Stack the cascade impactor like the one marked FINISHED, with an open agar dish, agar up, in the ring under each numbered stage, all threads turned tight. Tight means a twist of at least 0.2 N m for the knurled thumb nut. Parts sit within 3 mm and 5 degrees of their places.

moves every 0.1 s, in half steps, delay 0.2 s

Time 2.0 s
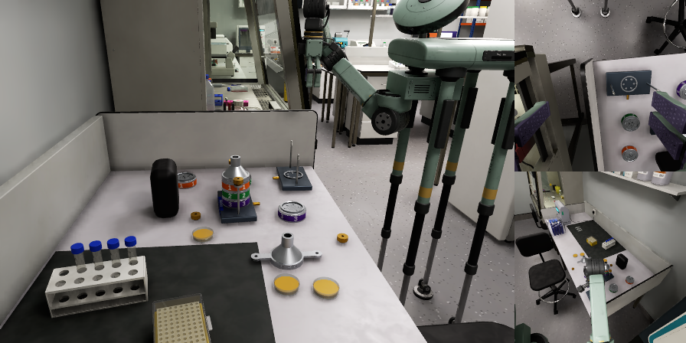C523 R551556569500600500503500400120e579538643

hold
B500503501
B500510503
B501520505
B502528508
B502533509
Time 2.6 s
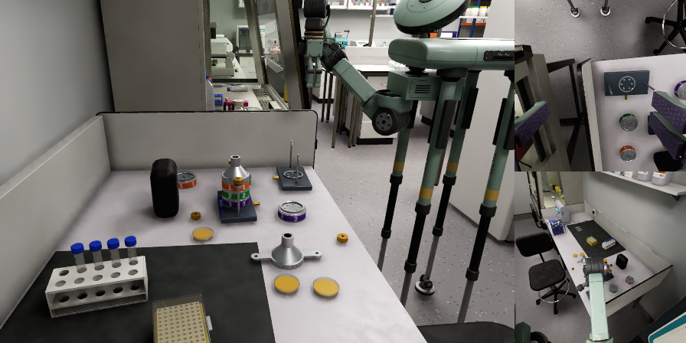C523 R551556564500600500503500400120e579538638

B501533509
B501530508
B501522506
B501512503
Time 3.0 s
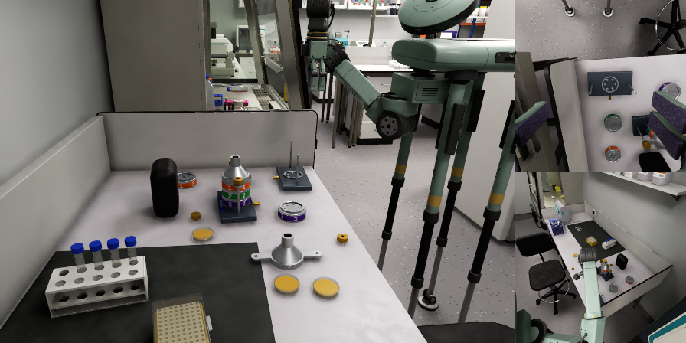C523 R552556546500600500506500400120e578538621

B502506503
B506508509
B513516518
B521525527
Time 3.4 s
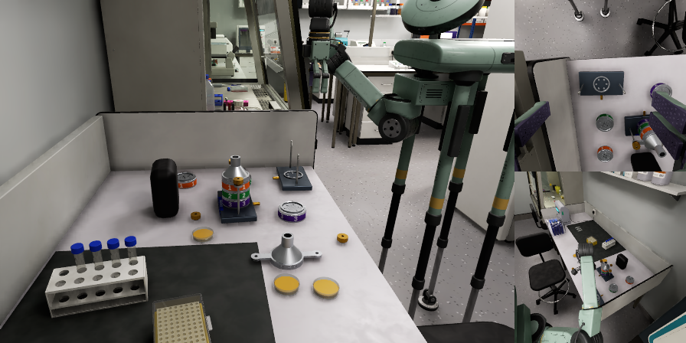C523 R552556540500600500508500400120e576538615

B526533534
B529537539
B529538539
B528536538
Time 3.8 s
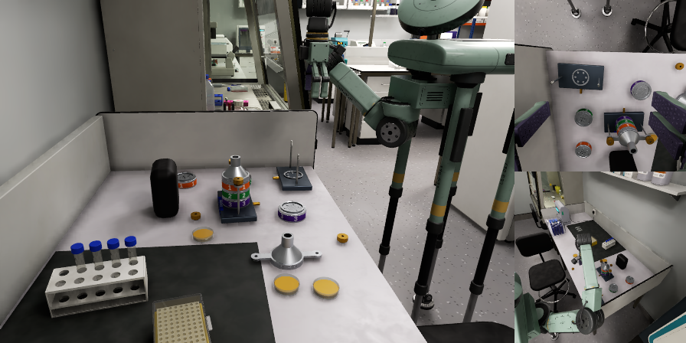C523 R546556509500600500519500402120e564538591

B524532533
B519525526
B513516517
B506507508
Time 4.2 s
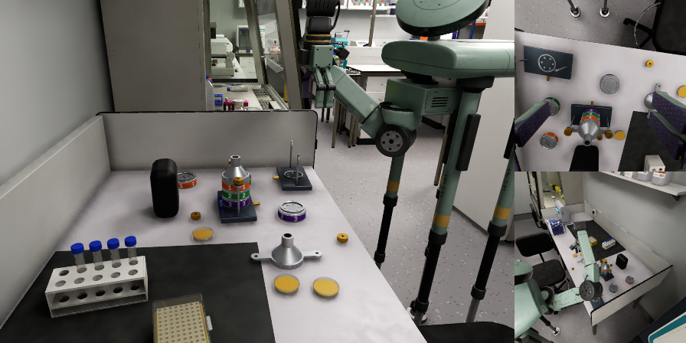C523 R544556482500600500527500404120e554538563

hold
hold
hold
hold
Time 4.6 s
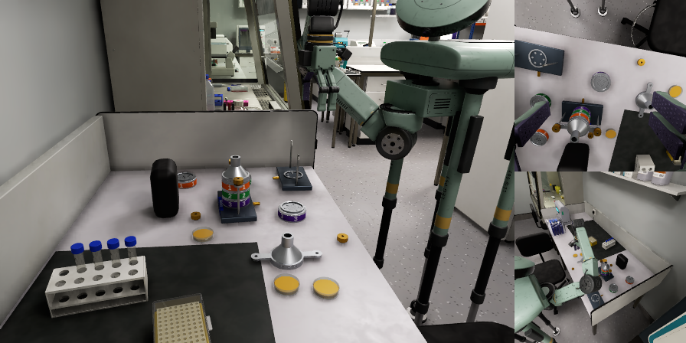C523 R544556481500600500528500404120e553538559

hold
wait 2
R502498496498500500500
R508494492496500498500e494506494
R514492484494500496500e488510488
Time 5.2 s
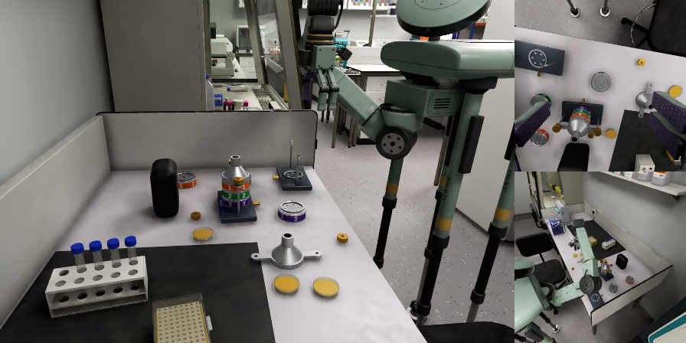C523 R544556480500600499528499404120e553538559

R519488477490500494500e482514484
R527482471488502492500e477516481
R533478469486502490500e475520475
R539474467484502486500e471526469
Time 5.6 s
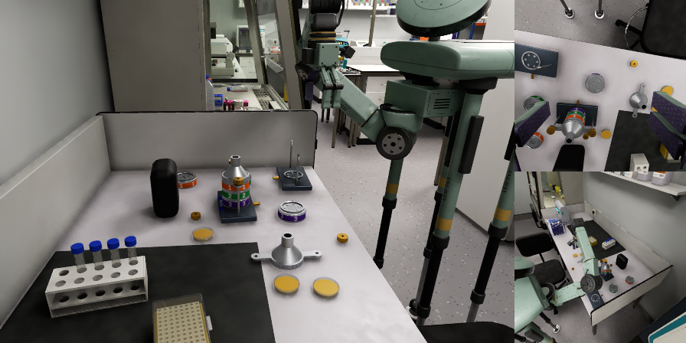C523 R548553477503600494528493404120e549541556

R545470465482502482500e467532463
R551466465481500479500e465536455
R553462467481500475500e463542449
R555458470481502469500e462544441
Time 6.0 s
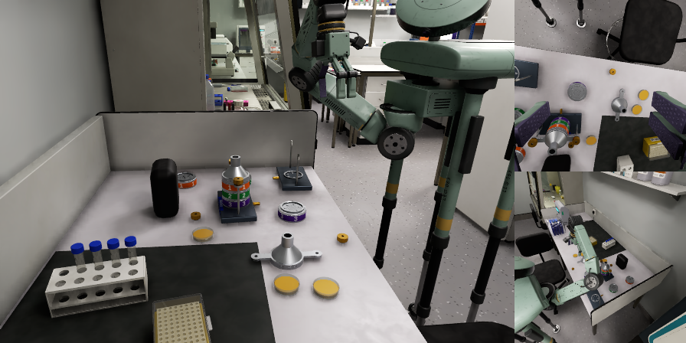C523 R557547469513597482525479405120e543547548

R559454476483500464500e464548433
R558454482487498460500e468552425
R554452489491498454500e472558417
R550450497497496448500e475564409
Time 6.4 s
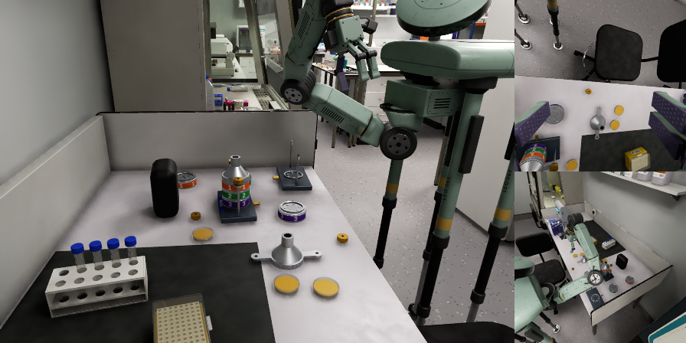C523 R569538464534589469518462409120e536557535

R540452503501494446500e483566402
R532454507506490442500e491572394
R518462510514488442500e501574394
R506466512522484441500e513574390
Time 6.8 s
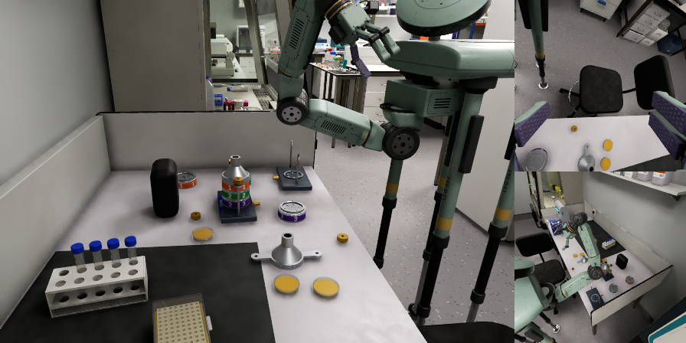C523 R578528464566569469504456410120e532571514

R496472514528478441500e525576385
R489470522528468443500e535568389
R479462543525452449500e547550393
R466450573513434456500e557524396
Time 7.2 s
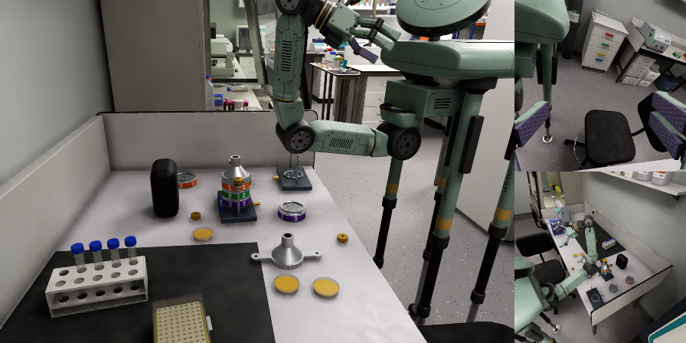C523 R579520467592538489501471404120e537586491

R449446603495420462500e565500402
R425456628479408467500e570478408
R402480641465402473500e576460414
R379512627453402479500e582452424
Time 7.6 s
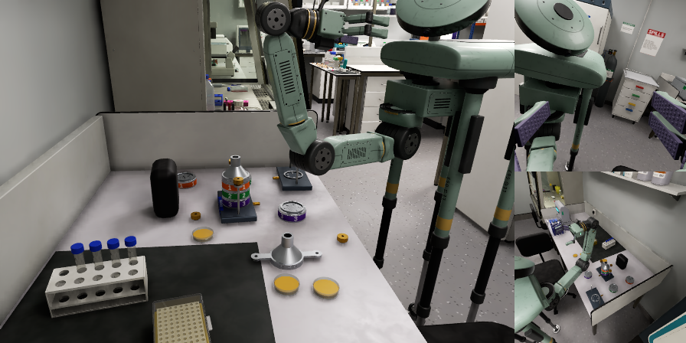C523 R570510484592508538539469413120e549588471

R363548596450404483500e586452432
R347582554446404485500e590452438
R348608500442408486500e591454448
R359624450440412486500e591454455
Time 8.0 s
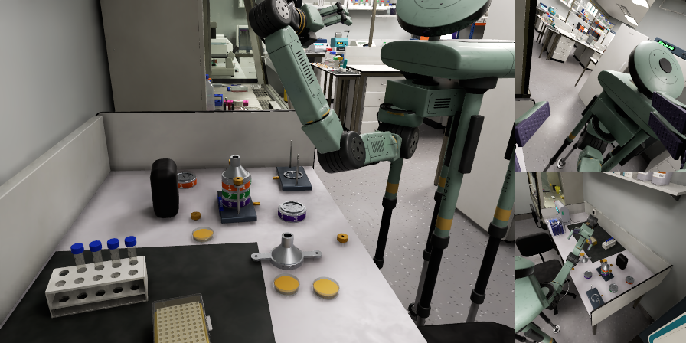C523 R543516507549519585575441470120e567578456

R379634405440418486500e593458461
R404642365438424486500e591460469
R439638336438430484500e587462476
R473628319441436480500e584464482
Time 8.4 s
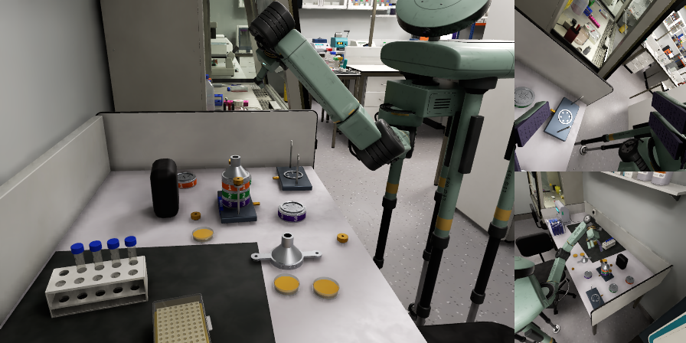C523 R515543494499554584564436542120e585570448

R507618308441442478500e582462488
R535600313445450477500e574466494
R557584322451456475500e566470498
R573570334455462475500e558474500
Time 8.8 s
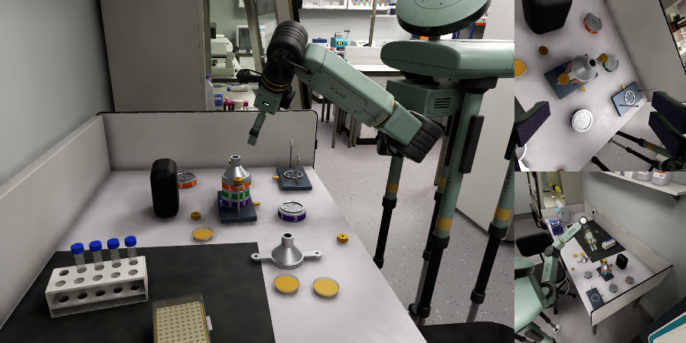C523 R512571455480584550527456586120e601564445

R586556350459466475500e554476503
R587542372465472477500e546478503
R583530392469476477500
R570520418475480481500
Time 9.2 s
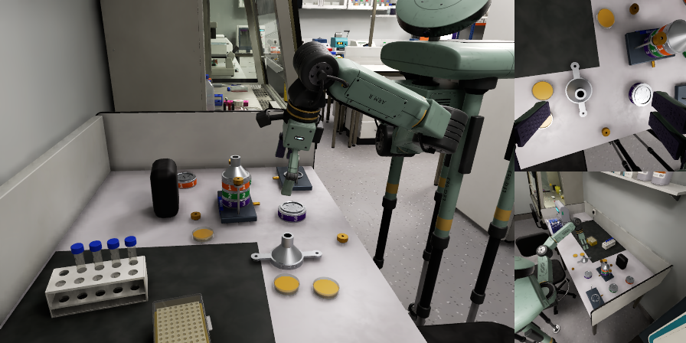C523 R528586420487597518496481598120e613560445

R558512438482484484500
R543506457488490490500
R525504475492496494500
hold
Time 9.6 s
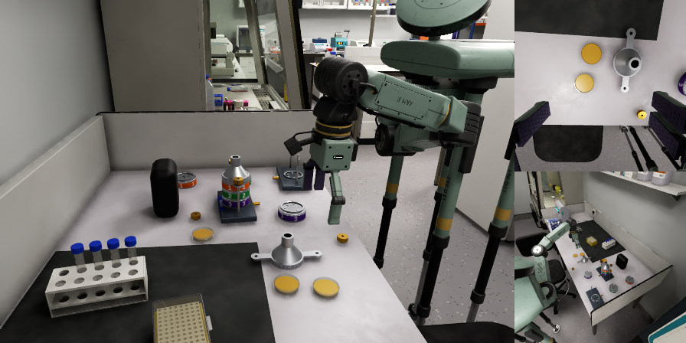C523 R544590402499600502481498598120e618558445

R500498500
hold
hold
hold
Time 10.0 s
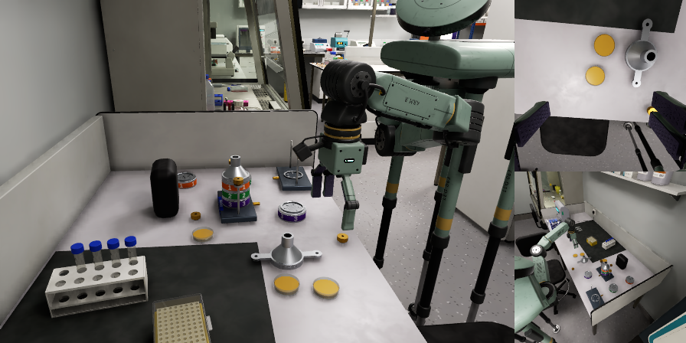C523 R545590401500600500480500598120e619557445

hold
hold
R498500502
hold
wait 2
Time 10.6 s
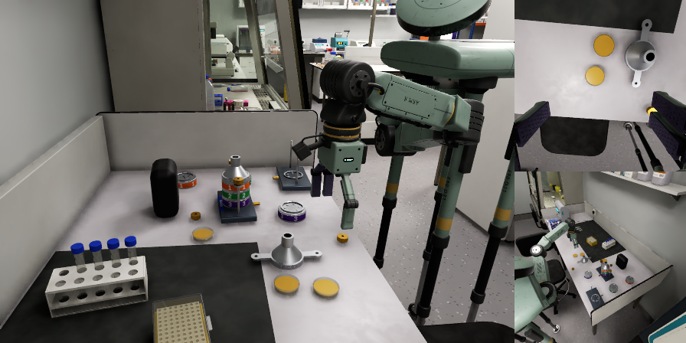C523 R545590402500600500480500598120e619557445

R502522498500498500460
R502546494500498500460
R502574490500500500460
R502592490500500500460
R502598490500500500463
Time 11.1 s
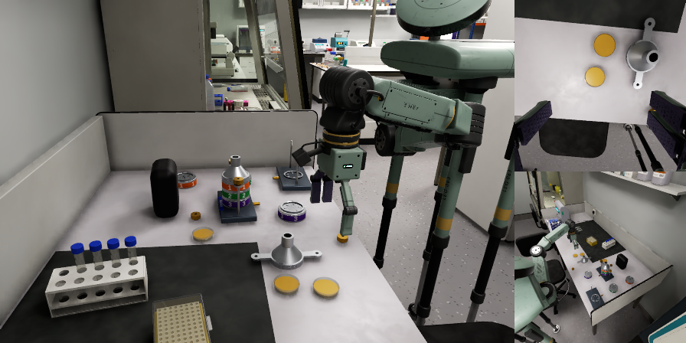C523 R545597401500600500480500598110e621561444

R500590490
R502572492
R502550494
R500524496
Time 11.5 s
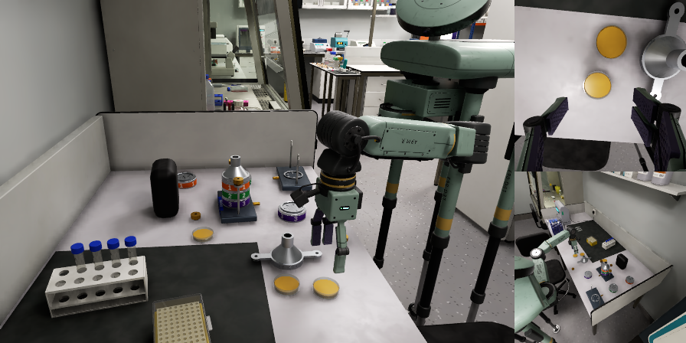C523 R545617399500600500480500598074e624570441

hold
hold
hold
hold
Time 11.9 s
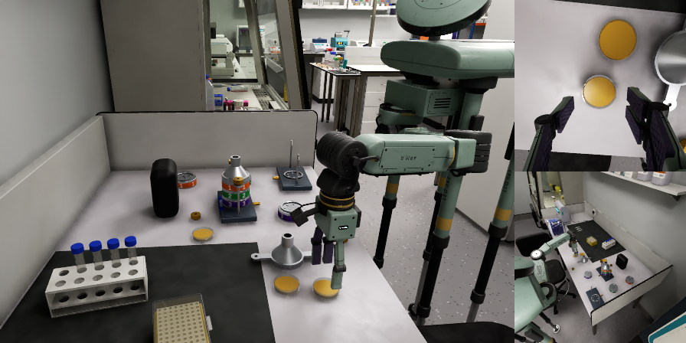C523 R545621398500600500480500598069e624572441

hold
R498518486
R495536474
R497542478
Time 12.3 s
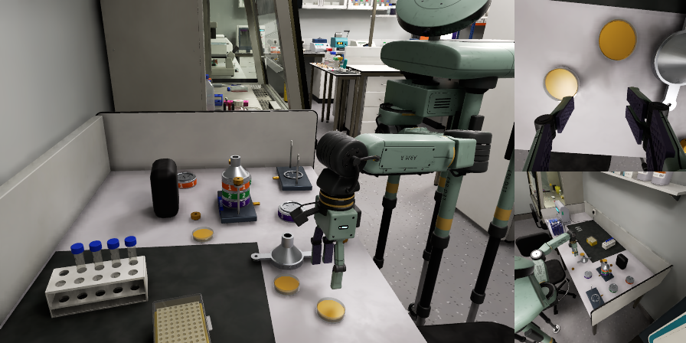C523 R545622398500600500480500598069e623573441

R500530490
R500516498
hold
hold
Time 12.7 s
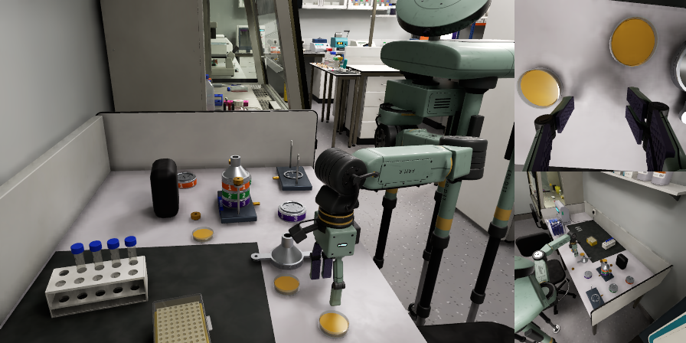C523 R545629394500600500480500598069e622576440

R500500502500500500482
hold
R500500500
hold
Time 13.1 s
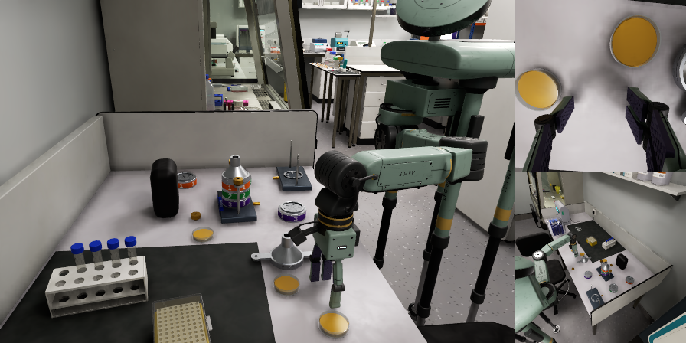C523 R545629394500600500480500598068e622576440

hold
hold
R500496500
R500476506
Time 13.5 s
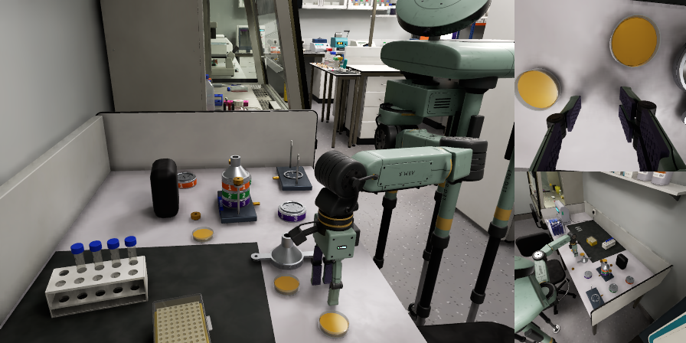C523 R545629394500600500480500598051e622576440

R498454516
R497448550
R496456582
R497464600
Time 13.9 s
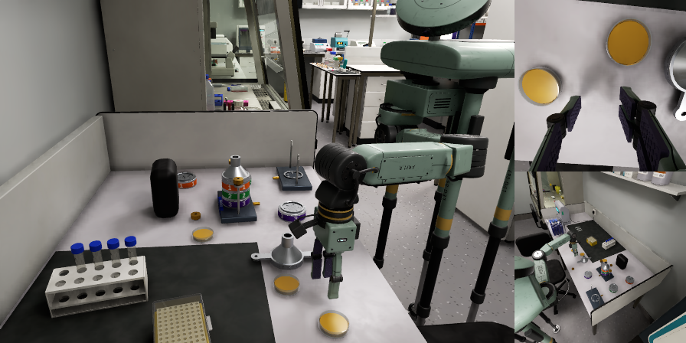C523 R544623397500600500480500598051e624572441

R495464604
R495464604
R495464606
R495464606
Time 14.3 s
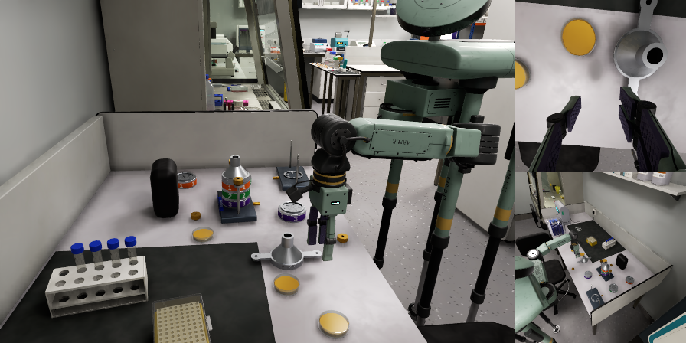C523 R543615418500600499480501598051e630566443

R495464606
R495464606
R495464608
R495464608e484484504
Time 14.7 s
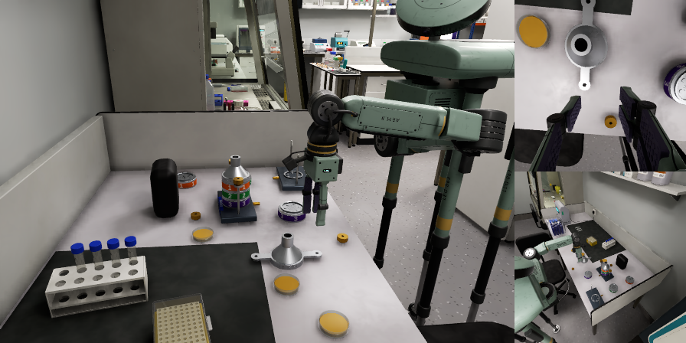C523 R542607440500600499480501598051e632559446

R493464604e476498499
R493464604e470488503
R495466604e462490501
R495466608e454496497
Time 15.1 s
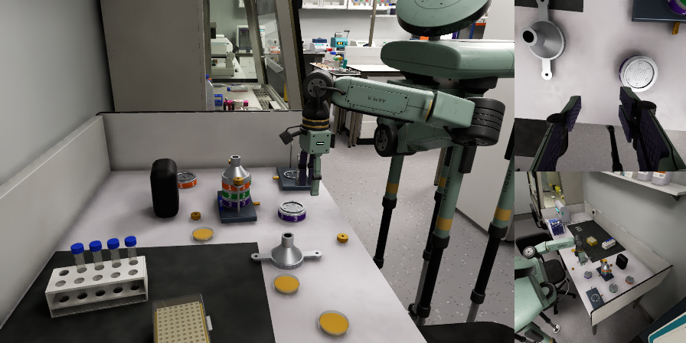C523 R541600463500600499480501598051e628556447

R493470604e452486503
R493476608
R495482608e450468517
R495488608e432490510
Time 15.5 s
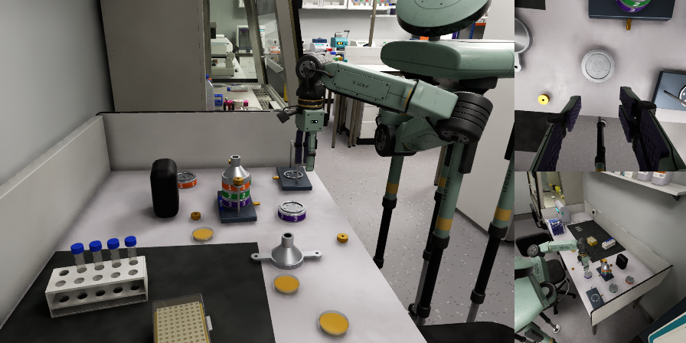C523 R540593485500600499480501598051e618552448

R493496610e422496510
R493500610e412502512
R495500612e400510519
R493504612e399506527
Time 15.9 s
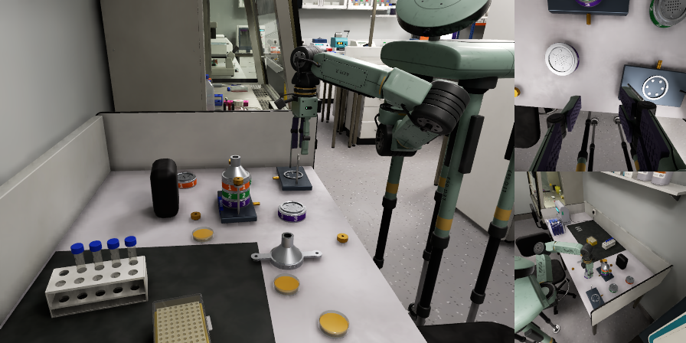C523 R539591509500600499480501598051e602549451

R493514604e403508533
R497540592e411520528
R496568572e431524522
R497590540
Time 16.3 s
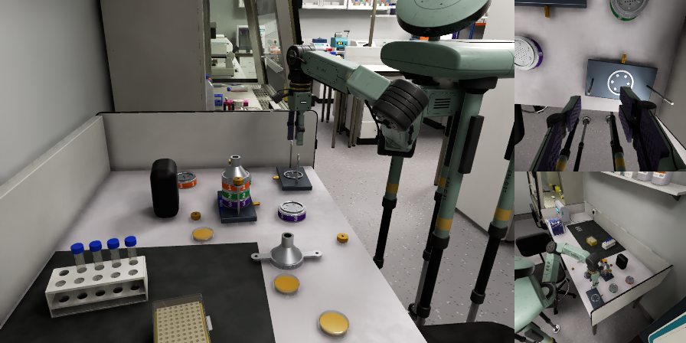C523 R538593532500600499480501598051e581552457

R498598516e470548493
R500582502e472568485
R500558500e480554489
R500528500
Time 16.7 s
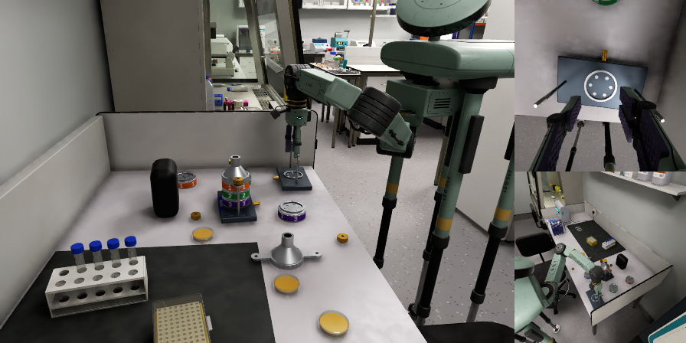C523 R537613540500600500480500598051e573561457

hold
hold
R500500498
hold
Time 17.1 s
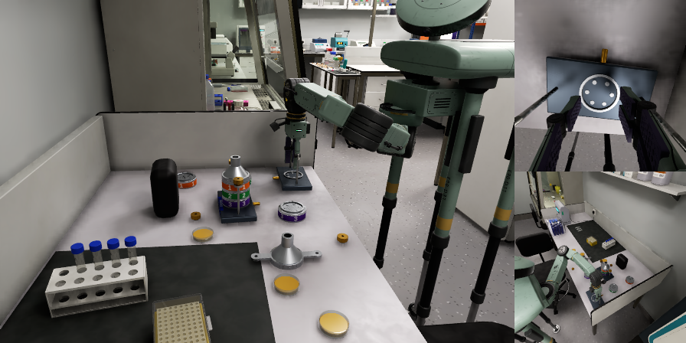C523 R537617540500600500480500598051e572564457

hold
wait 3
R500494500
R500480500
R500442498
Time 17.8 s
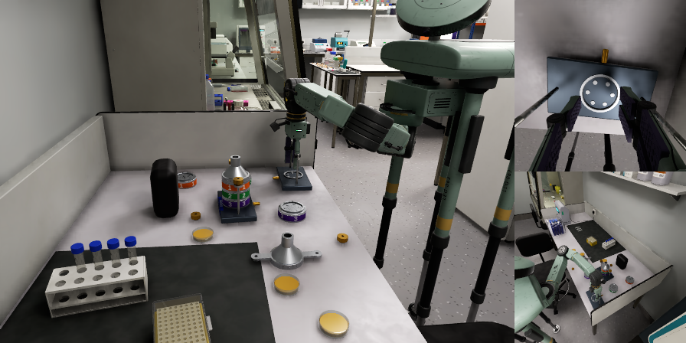C523 R538617540500600500480500598051e572564456

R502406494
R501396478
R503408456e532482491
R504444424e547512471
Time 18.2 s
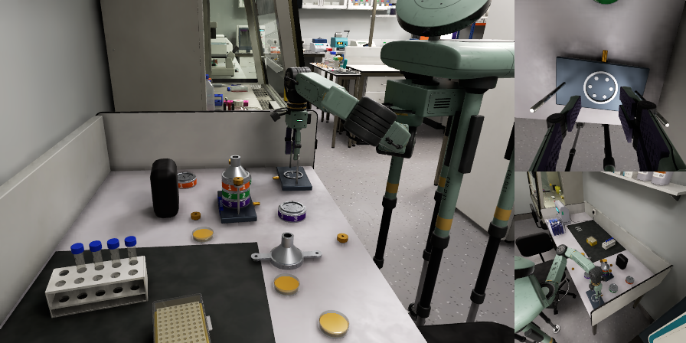C523 R538603539499600500480500598051e576557457

R503484400500500498518e565530456
R505508388e591520453
R505518386e607504461
R507520386e603506469
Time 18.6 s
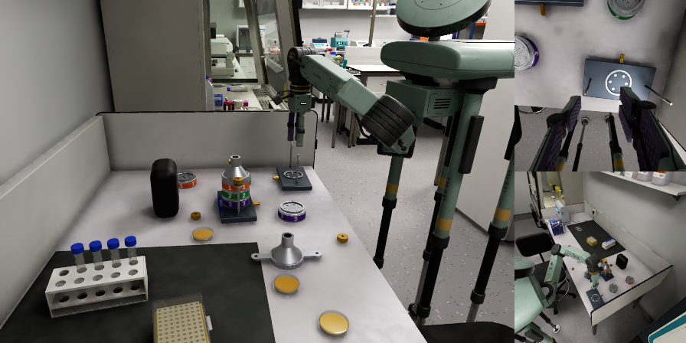C523 R538593522500600501480499598053e590561449

R505520388498500500500e595504479
R505522390e586504486
R505520390e574514488
R505520386e574504496
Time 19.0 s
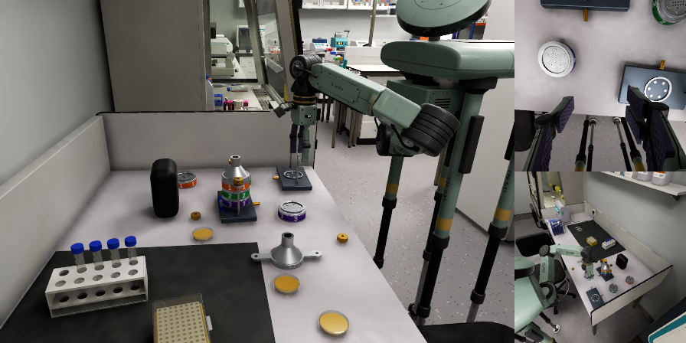C523 R539597497500600501480499598069e610562444

R505522386e564506498
R505520390e550512497
R505522386e546500503
R505522386e538496505
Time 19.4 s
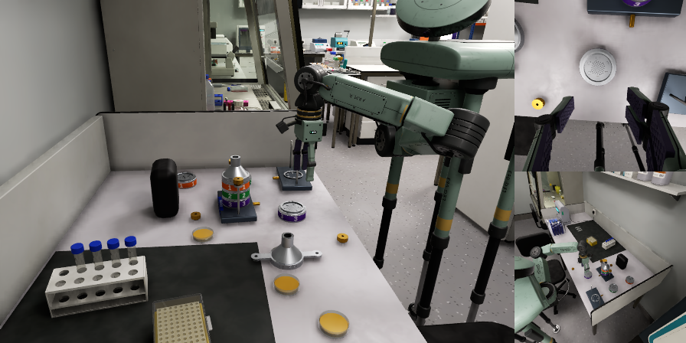C523 R541602474500600501480499598069e624564443

R505520388
R505520388
R505522386
R503522390
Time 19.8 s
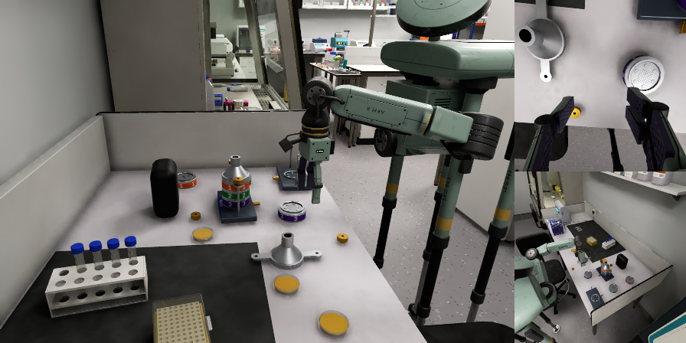C523 R542606449500600501480499598069e630566443

R503520390e498494502
R503520390e492488502
R503518388
R501520390
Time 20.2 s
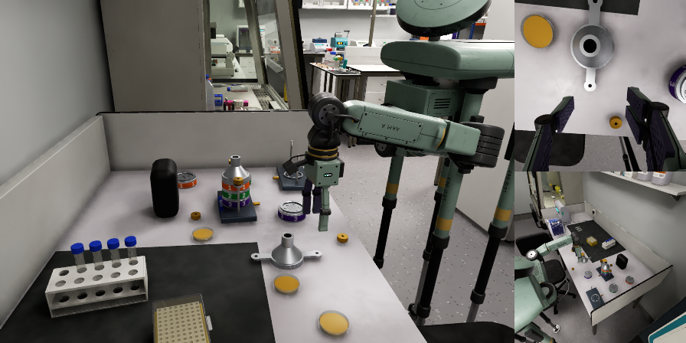C523 R543611425500600501480499598069e629567443

R503522386
R501522390
R501520388
R501520390
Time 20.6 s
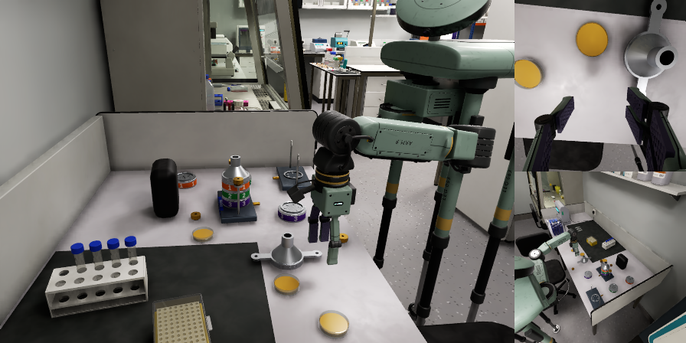C523 R545615401500600501480499598069e622571441

R501520396
R500520420
R497518448
R495510474
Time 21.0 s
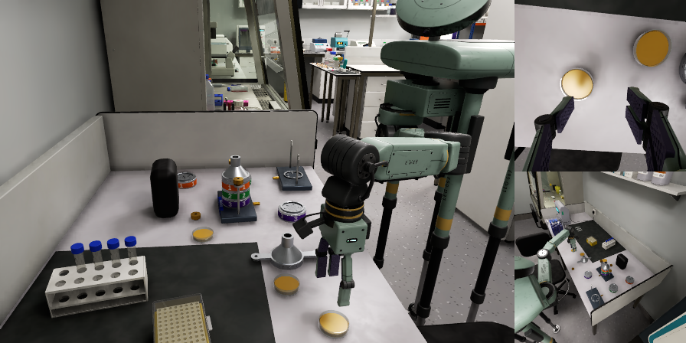C523 R546620378500600501480499598069e607574441

hold
hold
hold
hold
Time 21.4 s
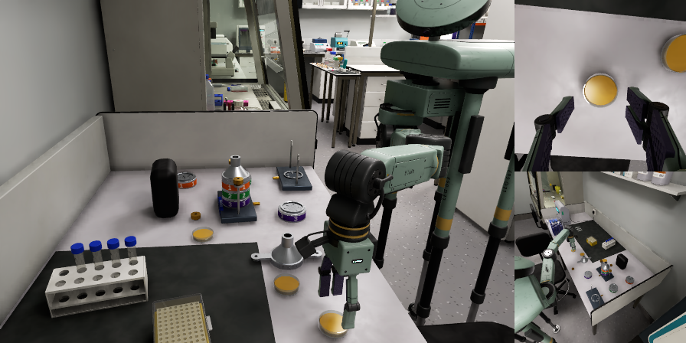C523 R546622374500600500480500598069e603575441

hold
R498500502
hold
hold
hold
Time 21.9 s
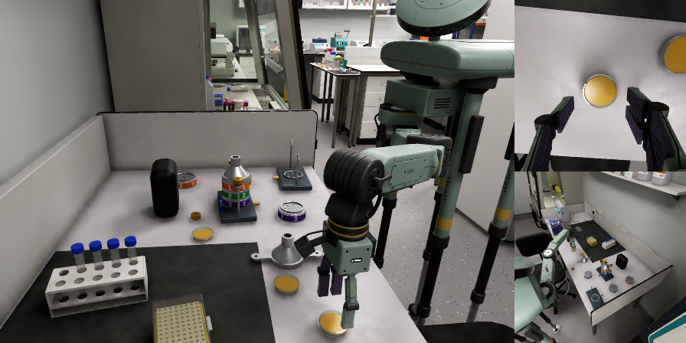C523 R545621374500600500480500598069e604575441

R496520498
R494540498
R496544498
R498530500
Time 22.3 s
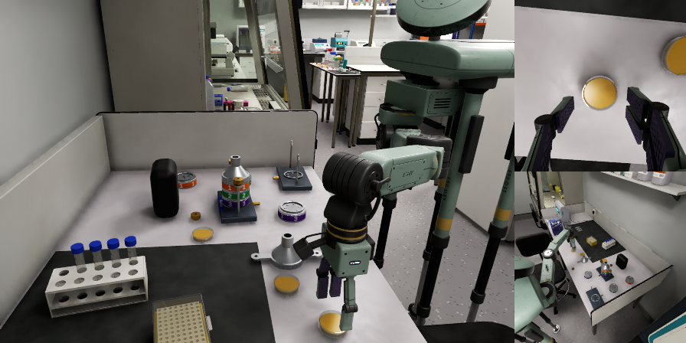C523 R545626374500600500480500598069e603577441

R500514500
hold
hold
R500500500500500500482
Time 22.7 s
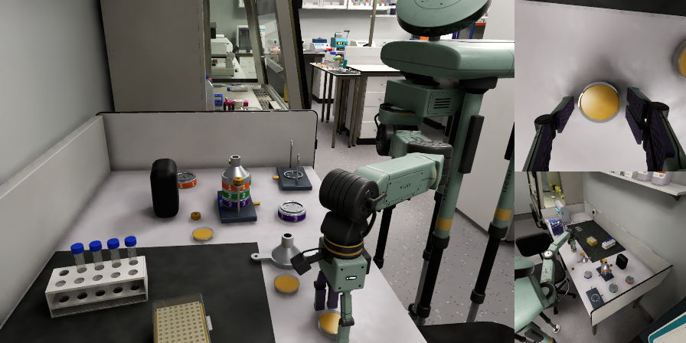C523 R544630373500600500480500598069e604579440

hold
hold
hold
hold
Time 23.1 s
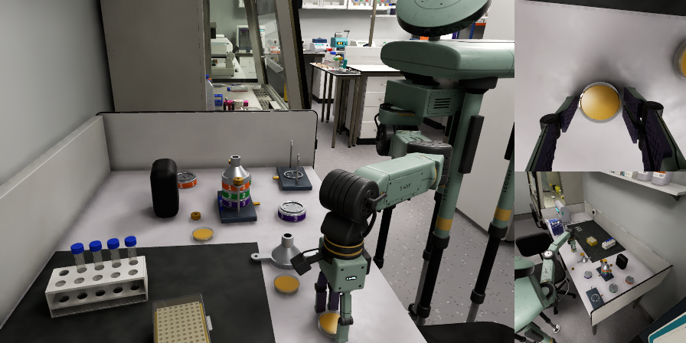C523 R544630373500600500480500598054e604579441

hold
R500496502500500500497
R500474506
R498452518
R497450554
R496460590
